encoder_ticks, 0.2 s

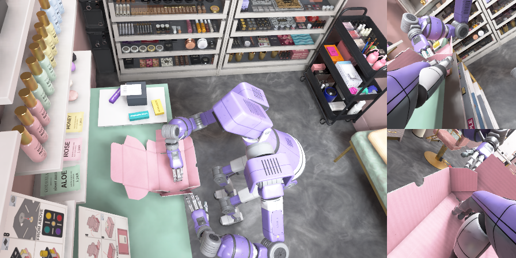R joints 68 16 -28 113 68 -102 -41, 431 -9 835, 6 4 -100, -15 99 3, 96, tips 15 -12 122, 21 106 124, 4 106 126, -13 107 122. L joints 26 57 14 117 108 -84 -62, 367 252 835, 4 -25 -97, -11 96 -25, 32, tips 55 -104 74, 27 -143 97, 6 -158 93, -17 -145 98. Torso joints 323. Base. Camera 566 588 2180, -17 -51 -84, -98 18 8
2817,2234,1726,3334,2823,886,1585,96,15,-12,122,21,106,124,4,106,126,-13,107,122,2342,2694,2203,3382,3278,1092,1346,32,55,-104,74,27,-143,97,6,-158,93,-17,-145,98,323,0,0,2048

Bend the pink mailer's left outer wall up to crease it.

2811,2234,1718,3327,2818,886,1578,88,16,-8,123,22,107,124,6,103,127,-13,107,122,2319,2708,2260,3309,3298,1060,1302,30,56,-104,74,27,-143,98,4,-152,100,-17,-145,97,323,0,0,2048
